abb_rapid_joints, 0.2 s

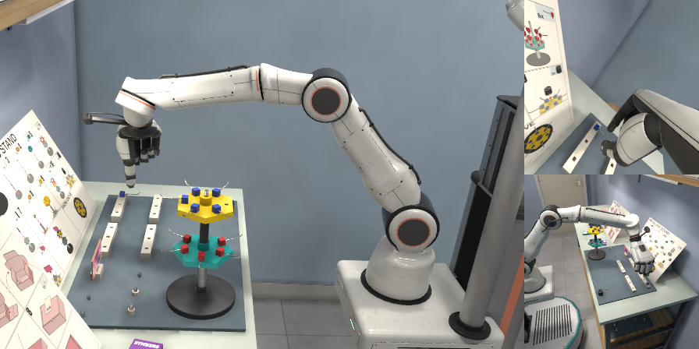R joints 10 34 69 -63 82 60, 728 -248 103, -1 -2 -100, 15 -99 2, 9, tips 21 45 176, 22 88 178, 9 62 105, -14 57 94, -30 55 84. Torso joints 334. Base. Camera 543 1111 721, -11 -91 -40, -99 8 9
MoveAbsJ [10.2,34.0,68.9,-62.6,81.6,59.7], vmax, fine, tool0;
g_MoveTo 8.9;
Set_thumb [21.2,45.1,176.4];
Set_index [22.0,88.4,178.4];
Set_middle [9.3,62.1,105.2];
Set_ring [-13.9,57.1,93.9];
Set_little [-30.0,55.3,84.5];
Set_torso [333.9];
Set_base [0.0,0.0,0.0];

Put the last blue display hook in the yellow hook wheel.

MoveAbsJ [11.5,42.1,59.7,-64.7,86.0,61.5], vmax, fine, tool0;
Set_thumb [21.2,45.0,176.4];
Set_index [21.8,88.2,178.3];
Set_middle [9.2,62.2,104.7];
Set_ring [-14.0,57.3,93.6];
Set_little [-30.0,55.3,84.3];
Set_base [0.0,0.1,0.0];
